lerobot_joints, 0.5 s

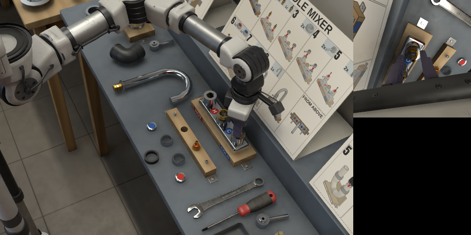R joints -19 96 87 94 84 93 155, 716 -254 101, -1 0 -100, -77 -64 0, 32. Torso joints 606. Base. Camera 214 -896 1108, 29 57 -77, 90 -45 0
{"j1.pos": -19.1, "j2.pos": 95.8, "j3.pos": 87.0, "j4.pos": 93.7, "j5.pos": 83.8, "j6.pos": 92.8, "j7.pos": 155.3, "grip.pos": 29, "t1.pos": 605.9, "forward.pos": 0.0, "left.pos": 0.0, "turn_left.pos": 0.0}

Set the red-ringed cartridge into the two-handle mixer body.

{"j1.pos": -27.8, "j2.pos": 98.7, "j3.pos": 86.1, "j4.pos": 113.7, "j5.pos": 80.4, "j6.pos": 90.5, "j7.pos": 103.5, "grip.pos": 31, "t1.pos": 605.9, "forward.pos": 0.0, "left.pos": 0.0, "turn_left.pos": 0.0}
